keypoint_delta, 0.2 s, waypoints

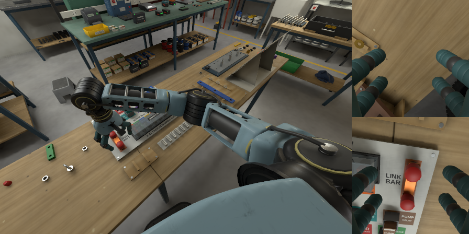R -226 454 263, -1 100 0, -60 0 -80, 70, tips 18 -43 131, 19 43 131, -19 43 131, -19 -43 131. L -483 382 -17, 1 100 0, 99 -1 -15, 54, tips 18 36 131, 19 -35 131, -19 -36 131, -19 35 131. Base. Head -28 51. Camera 1449, 0 78 63, 100 0 0

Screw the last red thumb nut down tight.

R546465487484500514522500482t500501500i500501500m500500500r500500500 L500500500505499500496499501t501500500i500499500m500500500r500500500 B500500500 E501500
